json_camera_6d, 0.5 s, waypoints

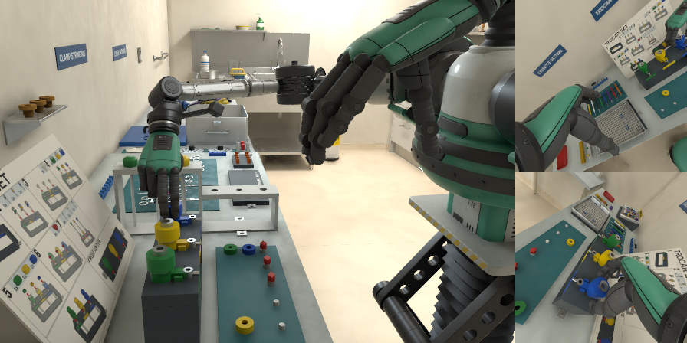R -164 64 820, -2 95 32, 9 32 -94, 49, tips 15 15 124, 24 79 125, 6 79 126, -10 40 66, -21 39 60. L 109 -25 406, -2 95 32, 99 -2 11, 96, tips 15 12 123, 21 -106 124, 4 -106 125, -13 -107 122, -28 -104 102. Base. Camera 483, 2 -95 -32
{"right": {"position": [-0.164, 0.064, 0.820], "rotation": [0.996, -0.009, 0.090, 0.088, 0.324, -0.942], "gripper": 0.049, "thumb": [0.015, 0.015, 0.124], "index": [0.024, 0.079, 0.125], "middle": [0.006, 0.079, 0.126], "ring": [-0.010, 0.040, 0.066], "little": [-0.021, 0.039, 0.060]}, "left": {"position": [0.109, -0.025, 0.406], "rotation": [-0.109, -0.321, 0.941, 0.994, -0.018, 0.109], "gripper": 0.096, "thumb": [0.015, 0.012, 0.123], "index": [0.021, -0.106, 0.124], "middle": [0.004, -0.106, 0.125], "ring": [-0.013, -0.107, 0.122], "little": [-0.028, -0.104, 0.102]}, "base": [0.000, 0.000, 0.000]}

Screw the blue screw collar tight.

{"right": {"position": [-0.164, 0.063, 0.818], "rotation": [0.948, -0.084, 0.308, 0.319, 0.310, -0.896], "gripper": 0.049, "thumb": [0.015, 0.014, 0.124], "index": [0.024, 0.079, 0.125], "middle": [0.006, 0.079, 0.126], "ring": [-0.010, 0.040, 0.066], "little": [-0.021, 0.039, 0.060]}, "left": {"position": [0.109, -0.024, 0.405], "rotation": [-0.108, -0.322, 0.941, 0.994, -0.018, 0.109], "gripper": 0.096, "thumb": [0.015, 0.012, 0.123], "index": [0.021, -0.106, 0.124], "middle": [0.004, -0.106, 0.125], "ring": [-0.013, -0.107, 0.122], "little": [-0.028, -0.104, 0.102]}, "base": [0.000, 0.000, 0.000]}
